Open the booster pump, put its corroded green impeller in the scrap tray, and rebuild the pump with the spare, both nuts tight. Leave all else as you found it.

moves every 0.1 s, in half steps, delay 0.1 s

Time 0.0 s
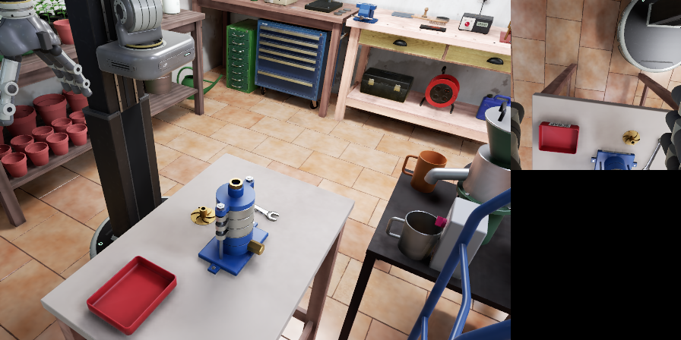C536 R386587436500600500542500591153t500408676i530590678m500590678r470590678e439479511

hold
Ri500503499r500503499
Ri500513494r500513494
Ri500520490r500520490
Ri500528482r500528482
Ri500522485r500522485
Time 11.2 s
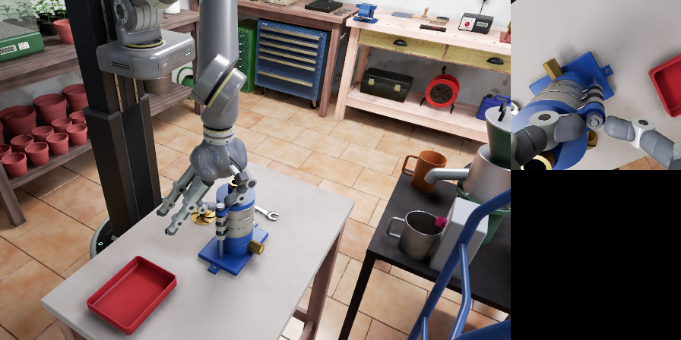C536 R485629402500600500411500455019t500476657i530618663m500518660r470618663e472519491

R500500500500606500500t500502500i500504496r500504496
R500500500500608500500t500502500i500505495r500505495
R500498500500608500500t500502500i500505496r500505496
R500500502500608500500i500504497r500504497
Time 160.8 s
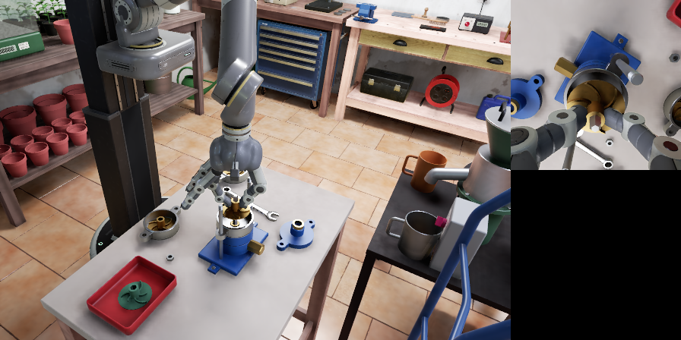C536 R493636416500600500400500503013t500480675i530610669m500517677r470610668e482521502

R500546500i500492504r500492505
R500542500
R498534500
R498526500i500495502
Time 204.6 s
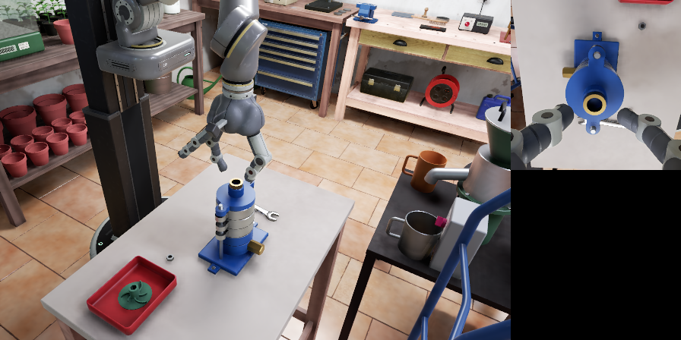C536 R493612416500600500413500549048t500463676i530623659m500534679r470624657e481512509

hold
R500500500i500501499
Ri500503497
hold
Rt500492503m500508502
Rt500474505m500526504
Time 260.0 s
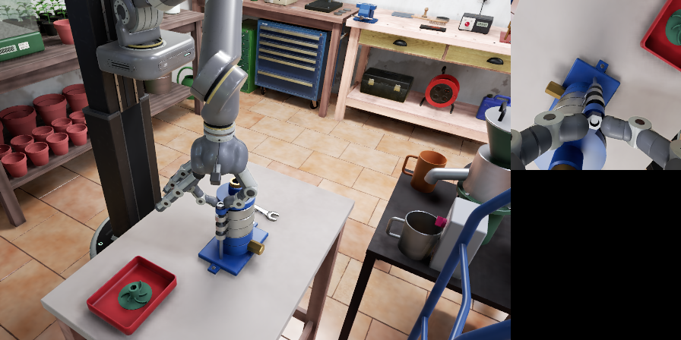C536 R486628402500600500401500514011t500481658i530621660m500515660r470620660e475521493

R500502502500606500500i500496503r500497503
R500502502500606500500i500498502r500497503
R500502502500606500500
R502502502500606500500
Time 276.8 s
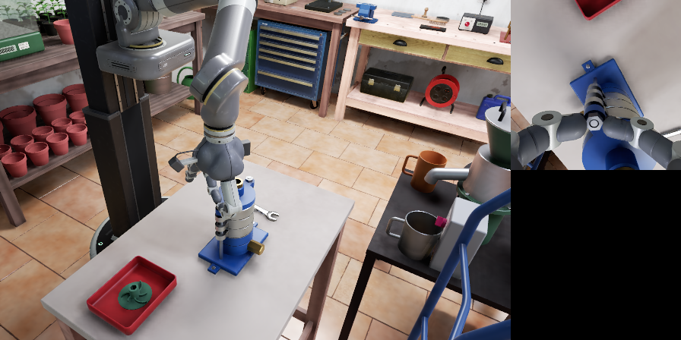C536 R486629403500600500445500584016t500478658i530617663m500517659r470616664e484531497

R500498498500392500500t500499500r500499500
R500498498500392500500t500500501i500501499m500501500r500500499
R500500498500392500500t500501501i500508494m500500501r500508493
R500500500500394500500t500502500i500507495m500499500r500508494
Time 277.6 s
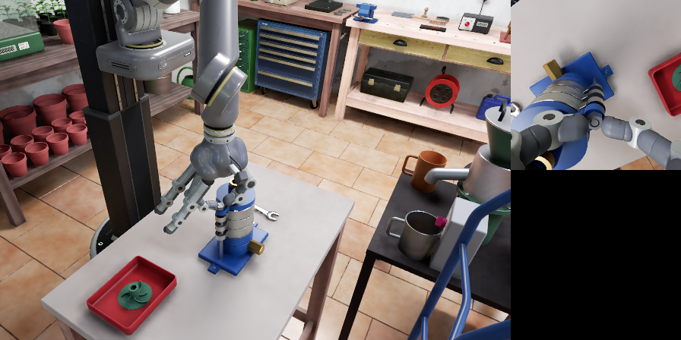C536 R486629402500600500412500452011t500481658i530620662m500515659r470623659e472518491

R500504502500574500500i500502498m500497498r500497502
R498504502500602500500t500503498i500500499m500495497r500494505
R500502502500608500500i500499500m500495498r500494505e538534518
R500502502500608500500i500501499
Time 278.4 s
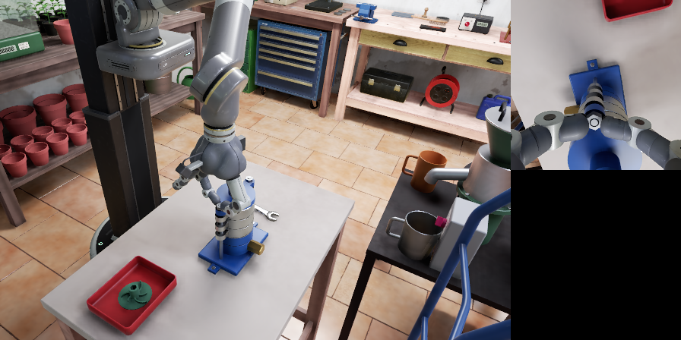C536 R486629403500600500436500577011t500481657i530616664m500515659r470617664e482528496

R502502500500608500500i500504497r500502498
R502502500500580500500t500502499i500501499m500498499r500501499
R500502500500538500500t500499500i500498501m500500499r500500501
Rt500498500m500502500r500499501
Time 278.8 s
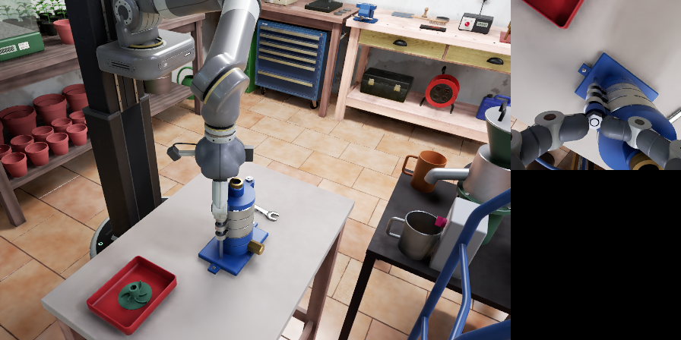C536 R486629403500600500497500600011t500481657i530618663m500515659r470618663e487535499

R500502500500502500500t500497500m500503500
hold
hold
R500498500500492500500i500508494m500502500r500503498
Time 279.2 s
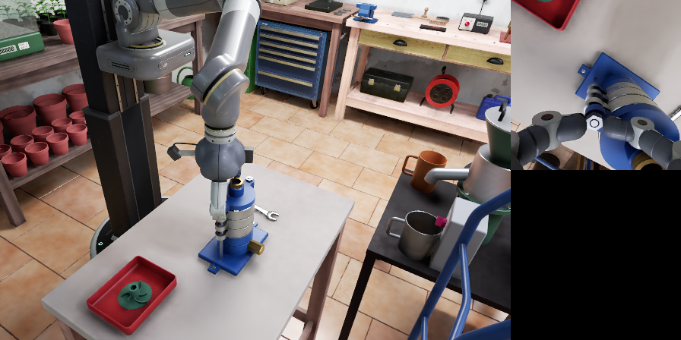C536 R486629403500600500499500600016t500479657i530611668m500517659r470617664e487536499

R500498500500454500500i500510492r500505496
R498500500500414500500i500507494m500501501r500506495
R496500500500396500500i500505496
R498498500500392500500i500505496r500503497
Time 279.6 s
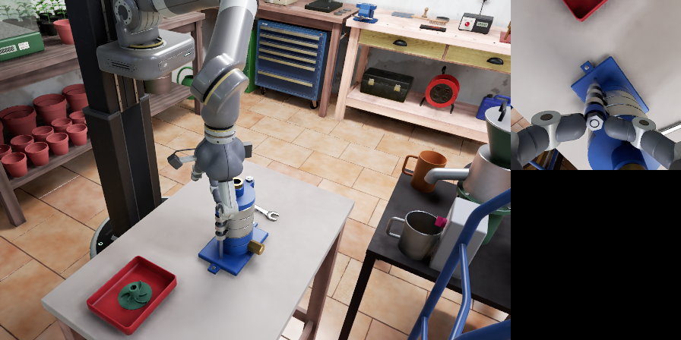C536 R486629403500600500456500590018t500478657i530616665m500519660r470622660e485532498

R500498500500392500500r500502498
R502500500500392500500i500505495
R500500498500392500500i500505496
R500498498502392500500e474478486
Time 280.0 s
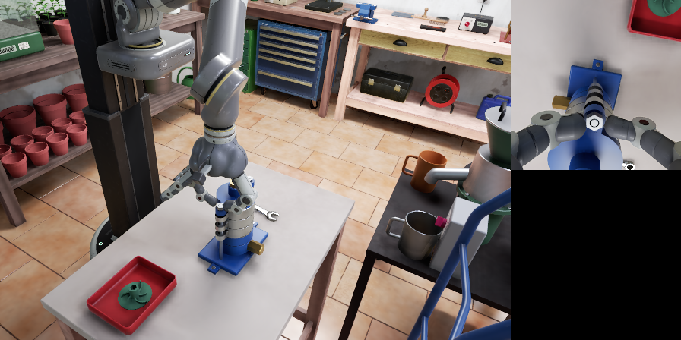C536 R486629403500600500404500528018t500478657i530620661m500519660r470624657e479524495

R500498500500394500500t500502499i500504496m500496498r500499501
R500500500500402500500t500503501i500504497m500497500r500501499
R500500500500440500500t500505501m500495500
R500500500500490500500m500501501r500501499
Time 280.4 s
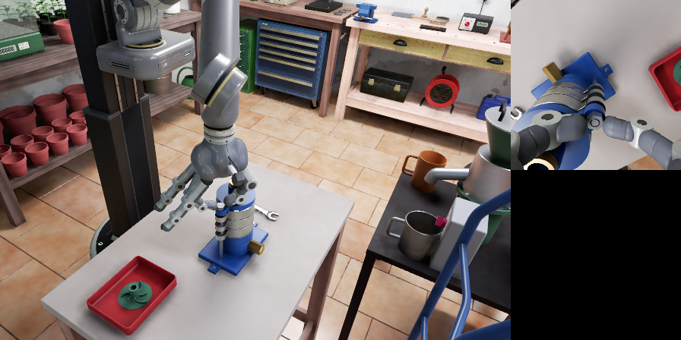C536 R486629402500600500411500455014t500480657i530622659m500516660r470624657e473519492

R500500502500546500500t500501499m500498499
R498502502500588500500t500501498i500497502m500496497r500496503
R498502500500604500500t500502498i500494505m500494497r500494505
R500500500500606500500i500494505r500493505
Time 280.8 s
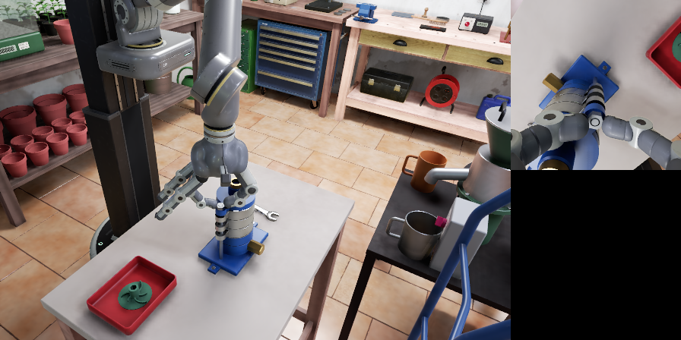C536 R486629402500600500400500495012t500481658i530622659m500515659r470623658e475521493

R500500500500606500500i500495504m500496499r500495504
R500502500500606500500r500496503
R500502500500606500500t500504498i500497503m500495498r500497502
R500502500500606500500i500496503m500494498r500497503
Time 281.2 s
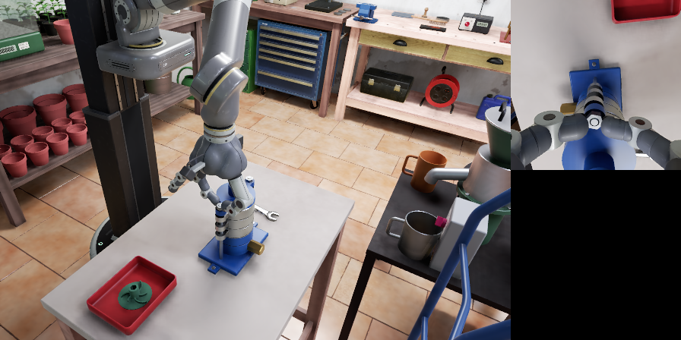C536 R486629403500600500428500569011t500481658i530617663m500515659r470617663e481527496

R500502500500606500500i500495503m500493497r500496503
R500502500500598500500i500499501m500495498r500498502
R500502500500562500500t500501499i500503498m500498499r500500499
R500502500500516500500t500499500i500504498m500501500r500502498
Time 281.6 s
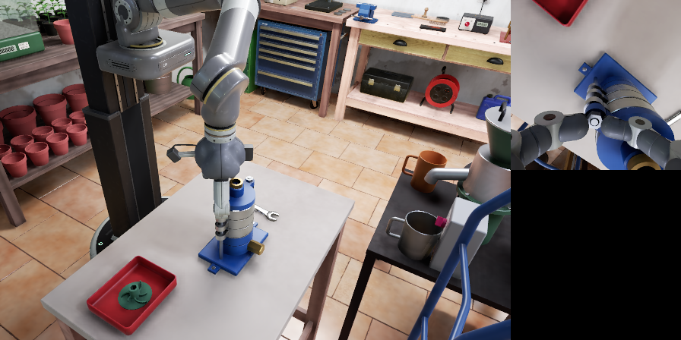C536 R486629403500600500494500600011t500481658i530615665m500515659r470613666e486534498

R498502500500458500500t500497500m500502500
R498502500500414500500m500503500e484474492
R498500500502394500500m500502500
R500498500500392500500t500499500i500503497m500502500r500504498
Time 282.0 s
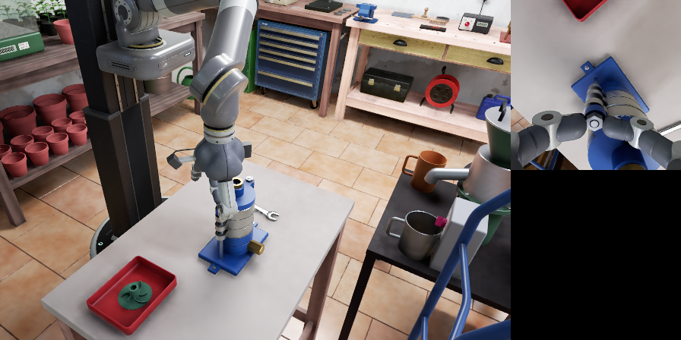C536 R486629403500600500456500590016t500478658i530617664m500517659r470615664e485532498

R500498498500392500500i500505496r500506496
R500500500500392500500i500506495r500507495
R500500498500392500500i500505495r500505496
R500498500500392500500t500501500i500503497r500504496
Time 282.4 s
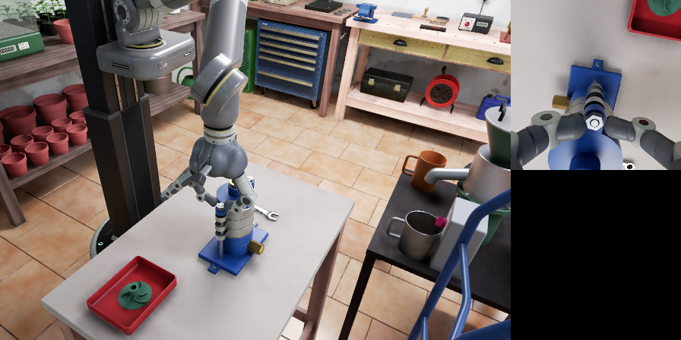C536 R486629402500600500404500528018t500478657i530622659m500518659r470622659e479525495

R500498500500392500500t500503499i500501499m500497499r500501499
R500500500500402500500t500504500i500504496m500497500r500501499
R500500498500442500500t500505501i500504496m500496501
R500500500500490500500t500499501m500496501
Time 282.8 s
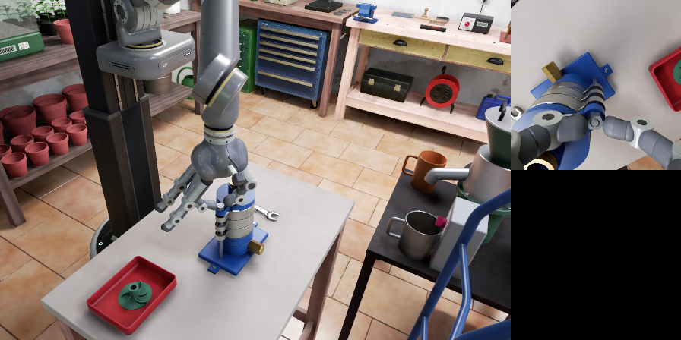C536 R486629402500600500411500455013t500480657i530621661m500517659r470622660e472519491

R498502502500546500500t500501499i500503497m500496498r500501499
R498502502500588500500i500502498r500499501e530524514
R500502502500604500500t500504498i500501499m500496497r500498501
R502502502500608500500i500501499m500497499r500498501
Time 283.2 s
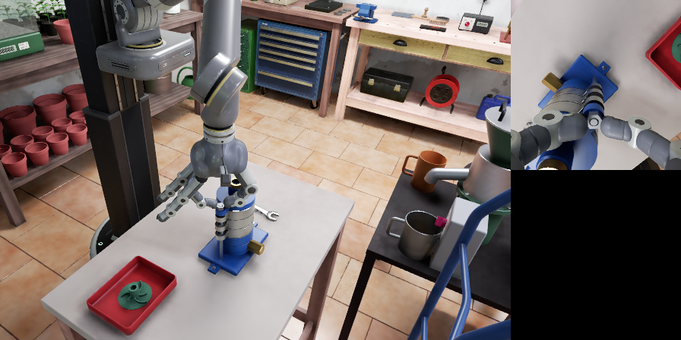C536 R485629402500600500400500493012t500480657i530619662m500515659r470621660e475521493

R502502502500610500500t500504499i500501499m500496499r500499501
R500502500500608500500i500501499m500497499r500495504
R500502500500606500500
R500502500500606500500r500498502
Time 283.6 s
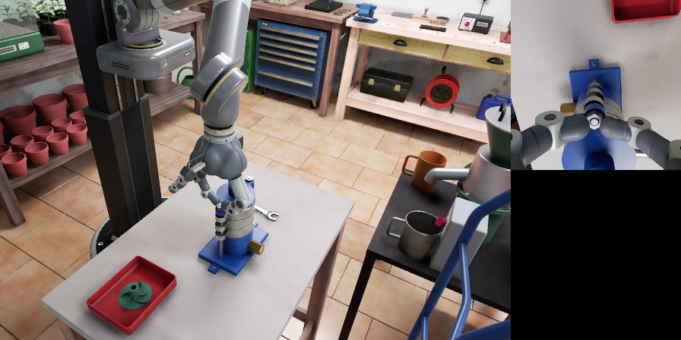C536 R486629403500600500427500569010t500482657i530616664m500514659r470618663e481527496

R500502500500606500500m500496499r500498501
R500502500500600500500i500503498m500497499
R500502500500564500500t500501500i500501499m500499500r500499501
R500502500500518500500t500499500i500501500m500501500r500501499
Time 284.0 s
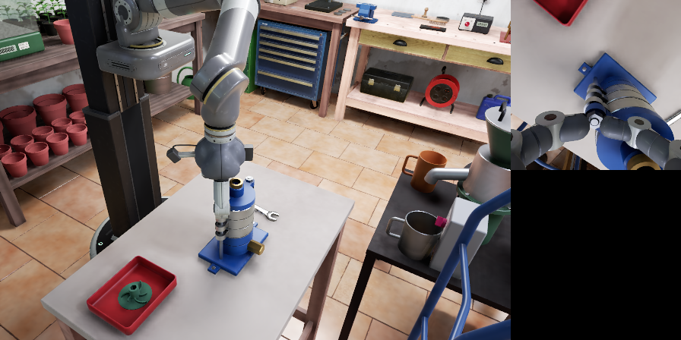C536 R486629403500600500493500600010t500482657i530616664m500514659r470615665e486534498

R498502500500460500500t500497500m500502500
R498502500500414500500i500499501m500503500e486476492
R498502500500394500500i500499501r500505496
R500500500500390500500
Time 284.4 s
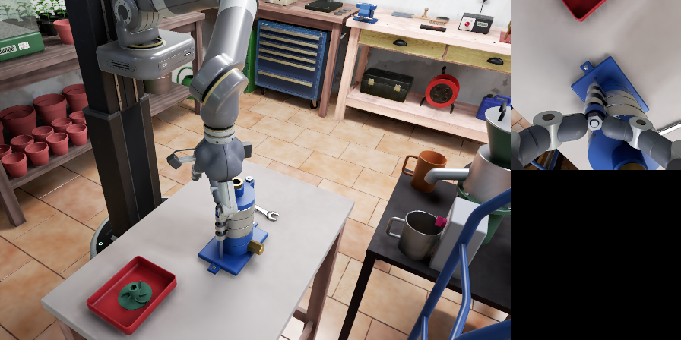C536 R486629403500600500456500590014t500479657i530616665m500516659r470611668e485533498

R500498500500392500500t500499500
R500498500500392500500
R498500498500392500500i500504497m500501500r500505496
R500500498500392500500t500501501i500509492m500501501r500509492
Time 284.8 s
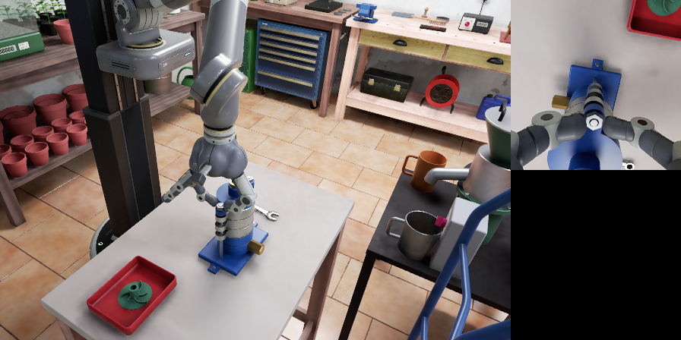C536 R486629402500600500404500528016t500479657i530615665m500517659r470616665e479525495

R500498498500394500500t500503499i500508493m500498499r500508493
R500498500500402500500t500504501i500507494m500498501r500507494
R500500500500440500500t500501500m500496500
R500500500500490500500t500499501m500496501
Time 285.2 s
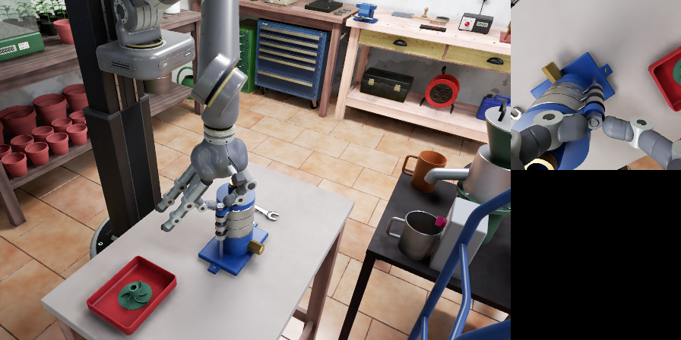C536 R486629402500600500411500455012t500481658i530622660m500516660r470622660e473519491

R500500500500546500500m500499500
R500502502500588500500t500503499i500499500m500496498r500499501
R500502502500604500500t500504498i500497502r500497502
R500502502500606500500t500505498i500497503r500496503
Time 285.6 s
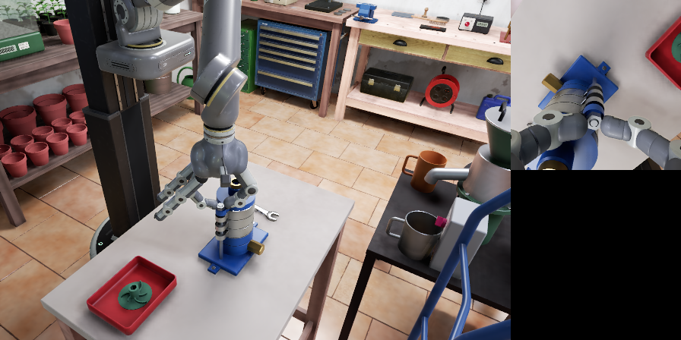C536 R485629402500600500400500495011t500480658i530623658m500515660r470624658e475521492

R500502502500606500500i500495505r500497502e534536518
R500502502500606500500i500494505m500496498r500495504
R502502502500606500500i500497502
R502502502500606500500i500501499r500496503
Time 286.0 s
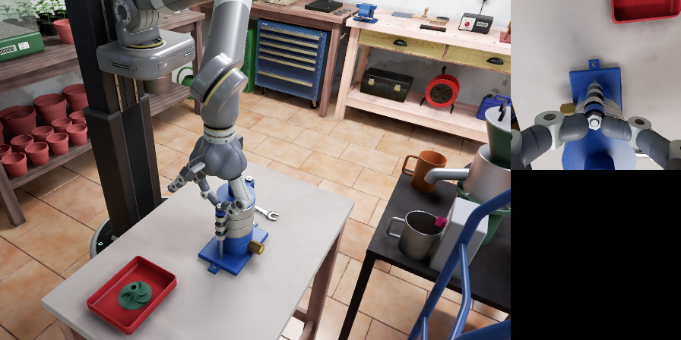C536 R486629402500600500427500569011t500481658i530616664m500515660r470619662e481528496

R502502502500606500500
R502502502500600500500t500502499i500504497m500497499
R500502502500562500500t500501500i500501500m500499500r500501500
R500502500500524500500t500499500i500498501m500501500r500501499
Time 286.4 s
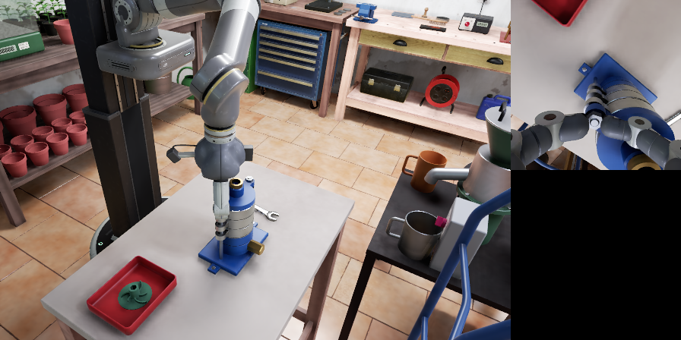C536 R486629403500600500494500600011t500481658i530616664m500515660r470616664e486535498

Rt500498500m500503500
Rt500496500i500496503m500504500
Rt500496500
hold
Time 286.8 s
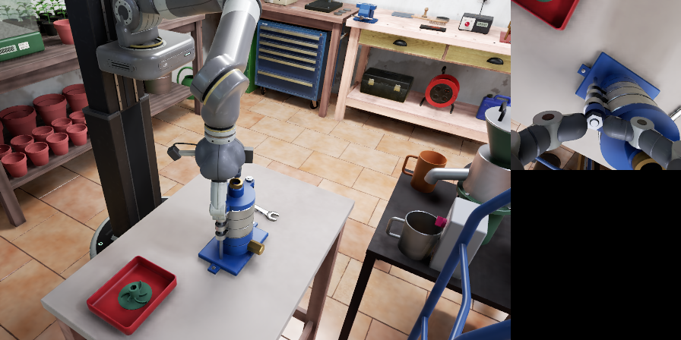C536 R486629403500600500499500600016t500479658i530613666m500518660r470616663e487536499

R500498500500492500500t500499500i500506495m500502500r500504497
R500498500500454500500i500510492r500506496
R498500500500412500500i500511491r500506495
R496500500500394500500r500504497
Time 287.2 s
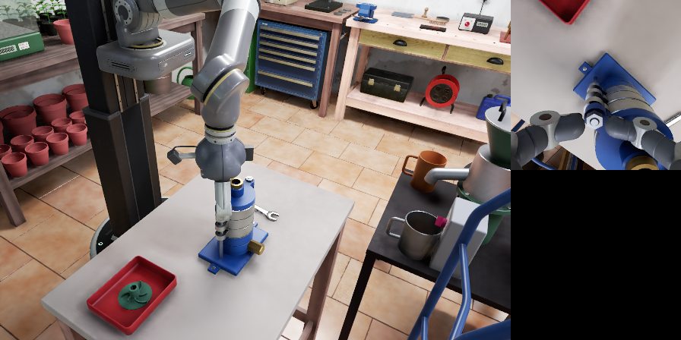C536 R486629403500600500475500597020t500477658i530618662m500520660r470622660e486535498

R498498500500392500500i500504496r500501499
R500498500500394500500r500504496
R500500500500392500500i500502498r500503497
R500500498500392500500r500503497
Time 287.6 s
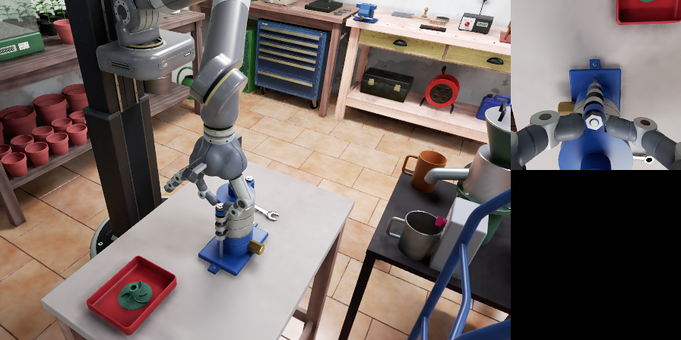C536 R486629403500600500412500547020t500477658i530623658m500520660r470622659e480527495

R500498498500394500500r500503498
R500498498500394500500t500503499i500499501m500496498r500502498e476478488
R500500500500400500500t500504500i500500501m500497500r500502498
R500500500500438500500t500505500m500496500
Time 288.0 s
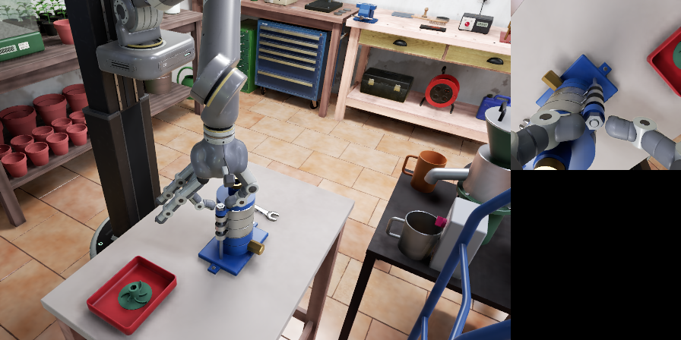C536 R486629402500600500405500468018t500478658i530624657m500519659r470624658e474521492

R500498500m500496501
Rt500499500m500496500
Rm500495500
Rt500502498i500498502m500496497r500498501
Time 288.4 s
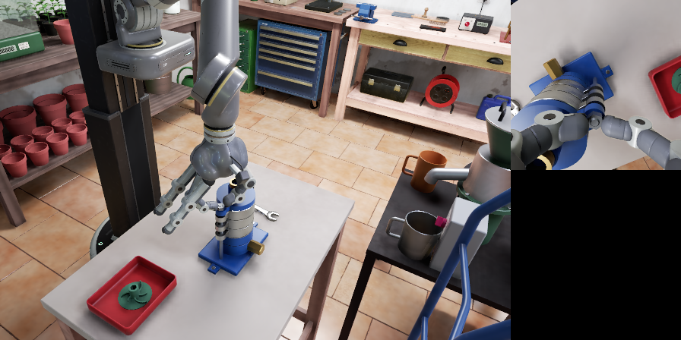C536 R486629402500600500413500451012t500480658i530624657m500515660r470624657e472519491

Ri500496503r500496503
R502500502500502500500t500504499m500496498r500495505
Rt500504499i500496503r500496504
Rt500504499i500494505m500494498r500494505
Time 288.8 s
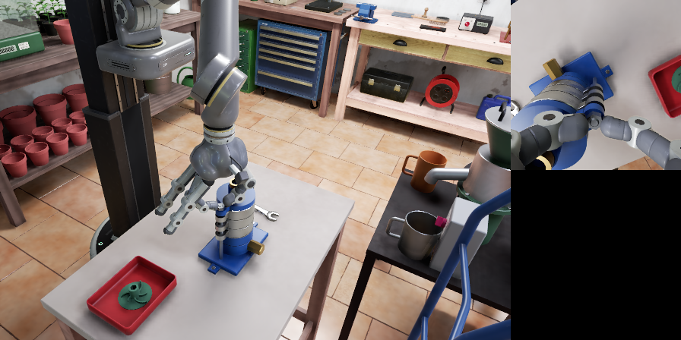C536 R486629402500600500412500452011t500481657i530620660m500515660r470621660e472519491

R500502500500508500500t500504498i500494505m500493497r500496503
R500502500500540500500t500505498i500493505m500492496r500497502
R500502502500572500500m500491496r500496503
R500502502500586500500t500506497i500496502r500496503
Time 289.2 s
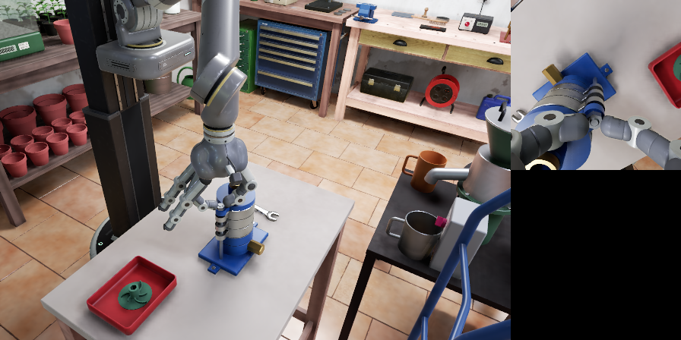C536 R486629402500600500404500471011t500481658i530613666m500515660r470615664e473520492

R500502502500590500500i500498501m500490495r500496503
R500502502500590500500t500507497m500489495r500498501
R500502502500590500500t500507496m500488494
R500502502500590500500t500508496m500487494r500499500
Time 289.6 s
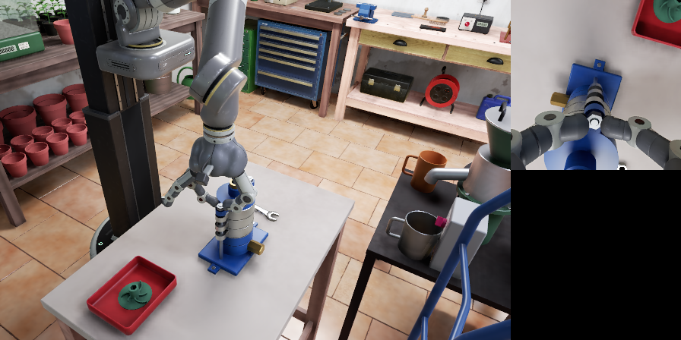C536 R486629402500600500407501538011t500481658i530611667m500515660r470611668e478524495

R500502502500590500500i500499501m500487493r500499501
R502502502502590500500
R502502500502584502500t500507496m500489494
R500502500500554502500t500503499m500496499
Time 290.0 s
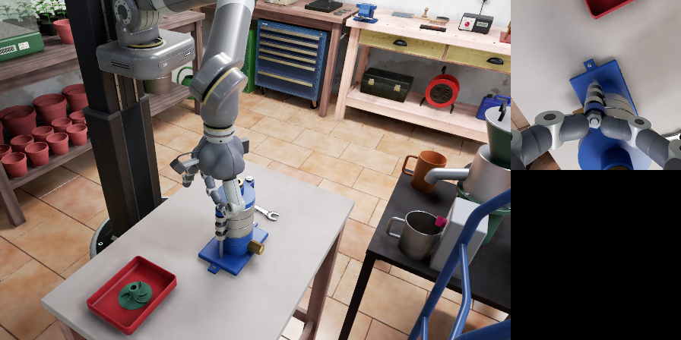C536 R486629403501600500452500588011t500481658i530610668m500515660r470611668e483530497

R500502500500522500500t500499500i500501499m500501500r500500499
Rt500498500m500502500
Rt500496500m500504500
Rt500495500m500504500
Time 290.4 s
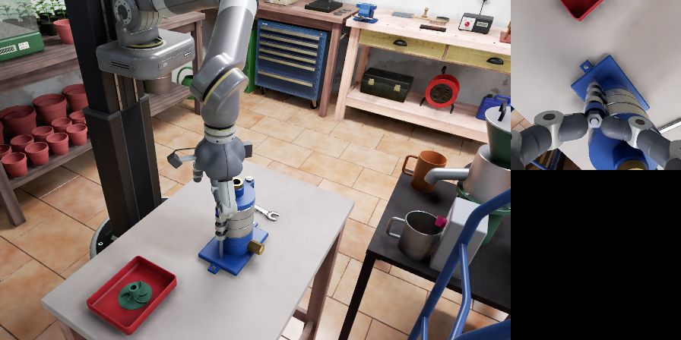C536 R486629403500600500468500595013t500480658i530611667m500516660r470610668e485533498

Rt500497500i500502499m500504500r500502499
R498500500500492500500t500499500i500507495r500507495
R498500500500454500500i500510493r500509494
R498500500500416500500t500501500i500510493r500509493
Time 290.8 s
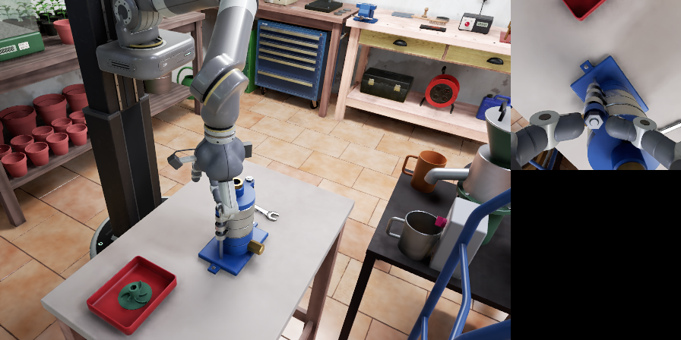C536 R486629403500600500461500592021t500476658i530615665m500520660r470614665e485532497

R498498498500398500500i500507494r500507494e478472490
R500498498500394500500i500504497r500506496
R500498498500394500500i500502498r500504497
R500498500500394500500m500499500
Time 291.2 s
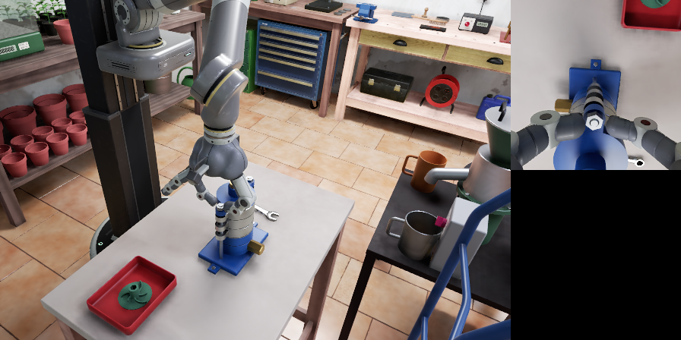C536 R486629402500600500408500538020t500477658i530624658m500520660r470623658e480527495

R498500500500396500500t500502499i500499501m500496498r500499501
R500500498500402498500t500504500i500501499m500496500r500501500
R502500498500440498500t500505500m500495500
R500500500m500496501
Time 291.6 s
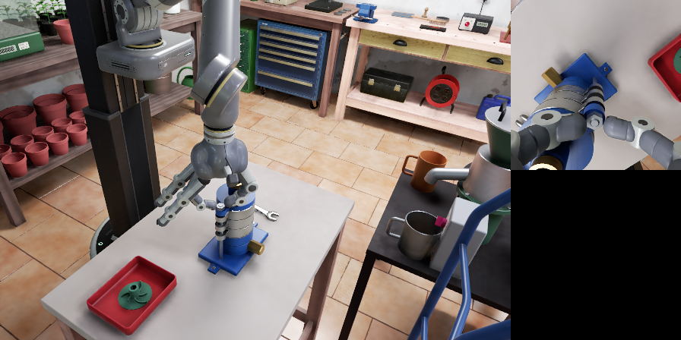C536 R486629402500600500406500466015t500479658i530624657m500517660r470625657e473520492

Rt500504500m500495500
Rt500500499m500499499
Rt500502498i500497503m500495497r500499501
Rt500503498i500495504m500494497r500498502
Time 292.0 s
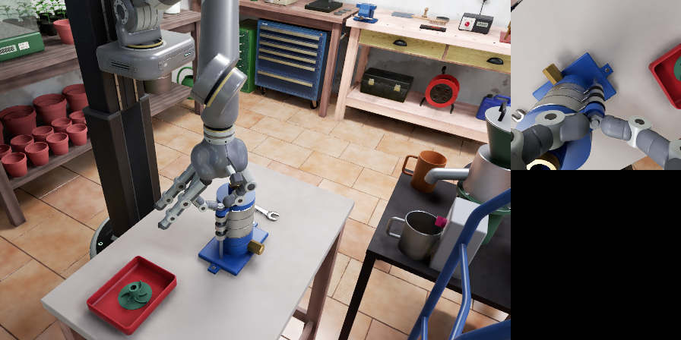C536 R486629402500600500407500463011t500481658i530625657m500515660r470624658e473520491

Ri500494505r500497502
hold
R500500500500502500500i500498502r500499501
R500500500500508500500i500498502r500497502
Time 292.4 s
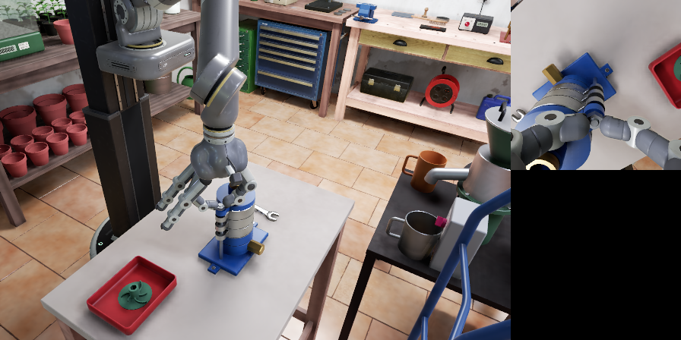C536 R486629402500600500407500464009t500482658i530619661m500514660r470621660e473520491

R500500502500538500500
R500502502500572502500
R500502502500588502500t500504498m500494497r500498502
R500502500500590500500
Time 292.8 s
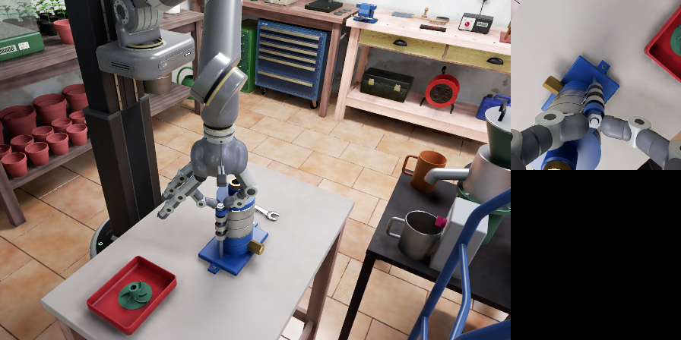C536 R486629402500600500400500500011t500481658i530618663m500515660r470617663e475521493

R500502500500590500500t500506497i500499501m500491496r500497502
R500504502500590500500
R502502502500590500500t500507496m500490495r500498501e528534514
R502502502500590500500i500500499m500490495r500498501
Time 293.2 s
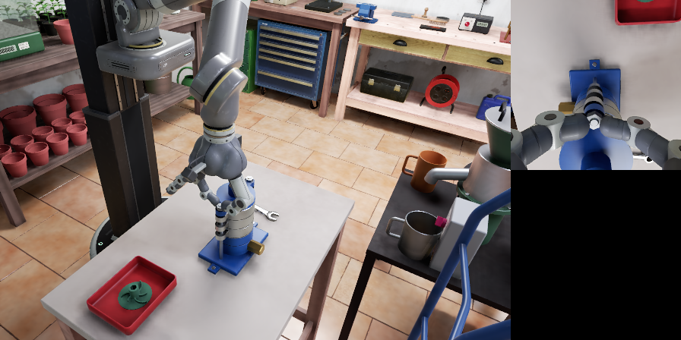C536 R486629403500600500423500564009t500481658i530617664m500514660r470614665e480527495

R502502500500590500500
R502502500500584500500t500506497i500501499m500491496
R500504500500554500500t500502499i500500501m500496499r500501500
R500504500500520500500t500499500i500500501m500500499r500502499
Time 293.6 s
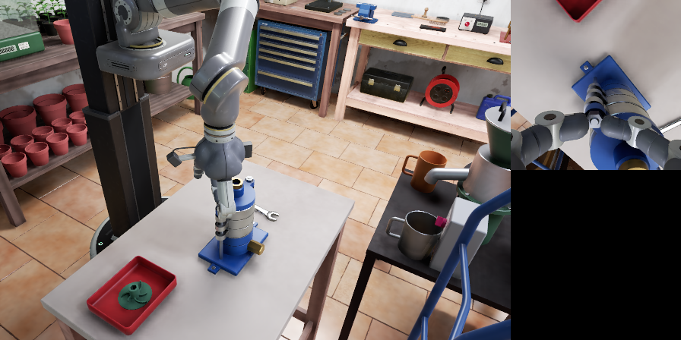C536 R486629403500600500475500597011t500481658i530618663m500515660r470613666e485533498

Rt500498500m500502500
Rt500496500m500504500
Rt500495500m500505500
hold
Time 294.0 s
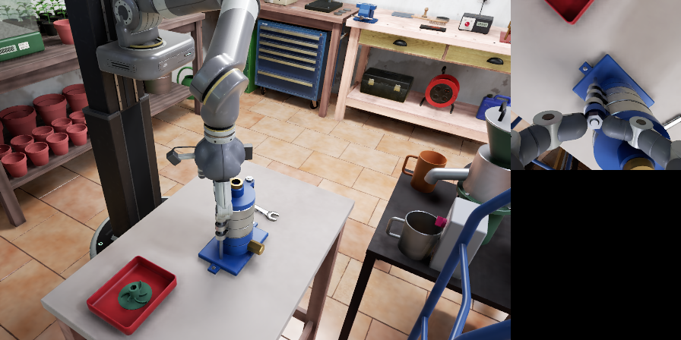C536 R486629403500600500480500598015t500479658i530617664m500517660r470614665e486534498

R500496500500500500500t500499500i500504497r500504497
R500486502i500506495r500507494
R500476502500498500500t500501500i500506495r500508494
R502468502500484500500i500505496r500506495
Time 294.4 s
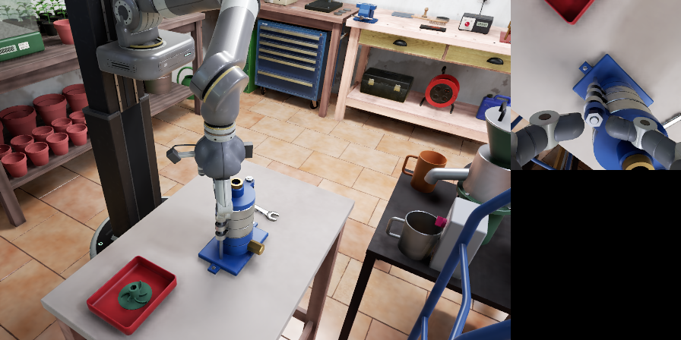C536 R486627403500600500479500598020t500476658i530620661m500520660r470619662e486534498

R502466504500470500500i500503497r500504497
R504468510500466500500
R508472516500464500500i500503497
R512474520500464500500
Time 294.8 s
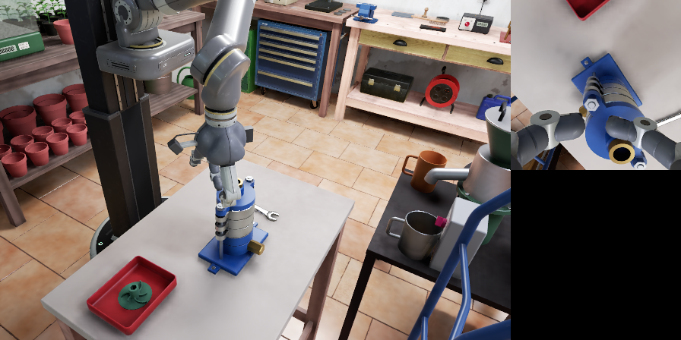C536 R487620404500600500459500591020t500477658i530621660m500520660r470625657e484528500

R512478522500464502500
R514482524500464502500
R516486526502464500500i500504496
R514490528502464500500
